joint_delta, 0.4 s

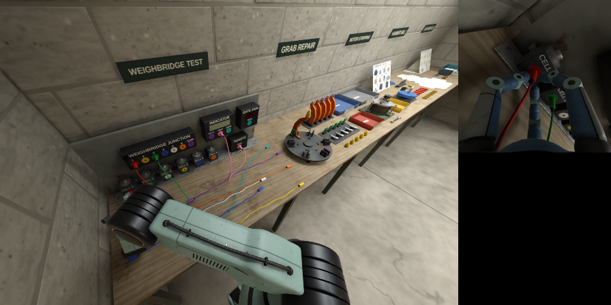R joints -43 68 86 47 -67 42, 618 373 895, 99 0 -16, 8 -87 48, 20, tips 0 -18 147, 15 9 146, -16 9 147. Torso joints 310. Base. Camera 40 167 1567, 62 -38 -69, -52 -85 0

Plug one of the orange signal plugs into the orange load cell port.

R491475535508494503501t500500500i500500500m500500500 B500500500
